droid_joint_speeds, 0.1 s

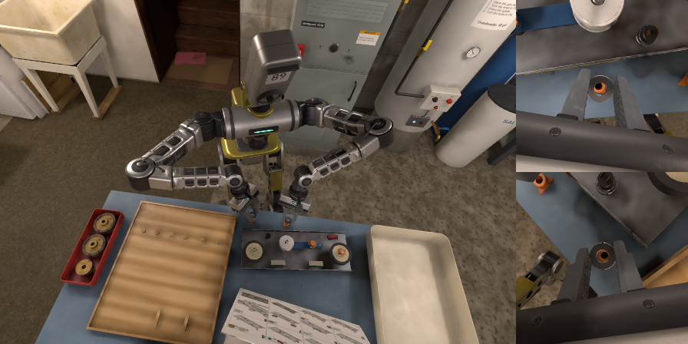R joints 102 49 -102 136 -106 66 51, 361 -93 70, 32 28 -91, 66 -76 0, 27. L joints 118 28 -120 122 -101 50 64, 412 37 62, 35 -24 -91, -57 -82 0, 27. Torso joints 361. Base. Camera 776 -221 1014, -53 17 -83, 23 97 5

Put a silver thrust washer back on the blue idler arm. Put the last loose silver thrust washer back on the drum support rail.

[0.14, -0.05, 0.12, -0.56, 0.34, 0.08, -0.25, 0.84, 0.07, -0.03, 0.13, -0.49, 0.69, -0.05, -1.10, 0.85, 0.003, 0.000, 0.000, 0.00]
